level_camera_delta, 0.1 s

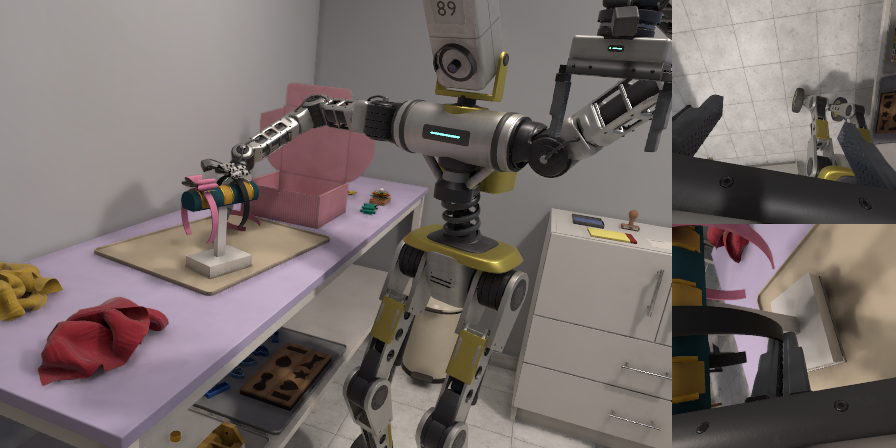R -246 386 1268, -7 57 -82, -59 64 50, 2. L 356 56 701, 0 100 0, -74 0 67, 110. Base. Camera 498, 3 29 96, 100 -9 0

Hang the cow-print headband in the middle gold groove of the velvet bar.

R481503473500500500498 L500500500 B500500500
